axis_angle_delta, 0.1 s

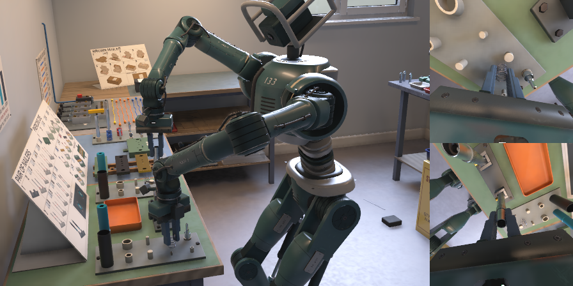R 462 -53 977, 0 0 -100, 97 -25 0, 18. L 459 210 814, 0 0 -100, -86 -51 0, 21. Base. Camera 581 1391 1498, -20 -92 -33, -98 22 -3

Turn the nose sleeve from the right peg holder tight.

right position: 0.0 0.0 0.0; rotation: 0.24 -0.70 -0.67 0.1; gripper: 1.2
left position: 0.0 0.0 0.0; gripper: 0.0
base: 0.0 0.0 0.0
